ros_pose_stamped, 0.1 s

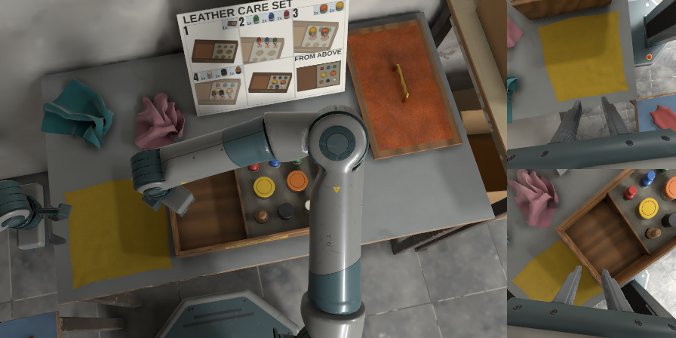R 449 30 144, 0 0 -100, -70 -71 0, 45. L 436 301 129, 0 0 -100, -100 0 0, 45. Base. Camera 161 -102 1264, 29 -6 -95, -17 -99 1
right_pose: {position: {x: 0.4494, y: 0.0305, z: 0.1443}, orientation: {x: -0.924, y: 0.381, z: -0.001, w: 0.000}}
right_gripper: {position: 0.0446}
left_pose: {position: {x: 0.4363, y: 0.3010, z: 0.1293}, orientation: {x: -0.706, y: 0.708, z: -0.001, w: 0.001}}
left_gripper: {position: 0.0446}
base: {forward: 0.0000, left: 0.0000, turn_left: 0.000}

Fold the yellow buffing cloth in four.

right_pose: {position: {x: 0.4500, y: 0.0306, z: 0.1440}, orientation: {x: -0.924, y: 0.381, z: -0.001, w: 0.000}}
left_pose: {position: {x: 0.4289, y: 0.2899, z: 0.1289}, orientation: {x: -0.706, y: 0.708, z: -0.001, w: 0.000}}
base: {forward: 0.0059, left: 0.0076, turn_left: 0.000}
